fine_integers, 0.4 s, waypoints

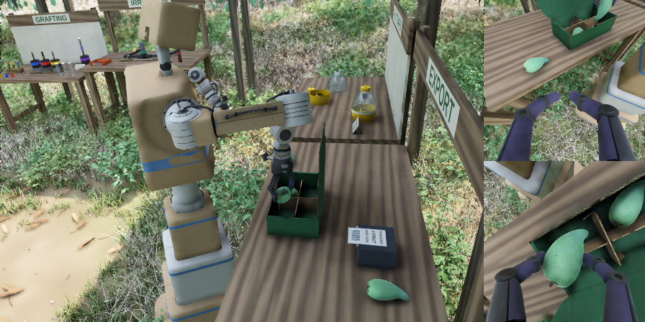R 323 -174 133, -6 -6 -100, 89 45 -8, 53, tips 0 -35 146, 0 34 146. L 288 342 182, 33 -64 -69, -88 -47 1, 14, tips 0 15 146, 0 -15 147. Base. Camera -63 -1249 921, 20 85 -49, 96 -28 -9
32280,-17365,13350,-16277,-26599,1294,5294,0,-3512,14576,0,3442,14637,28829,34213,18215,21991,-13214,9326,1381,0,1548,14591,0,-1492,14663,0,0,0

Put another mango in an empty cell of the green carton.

31991,-17723,9915,-16602,-26612,1869,3795,0,-2393,14366,0,1651,14235,28833,34233,18209,21989,-13210,9328,1388,0,1549,14596,0,-1561,14674,-1,-2,-1
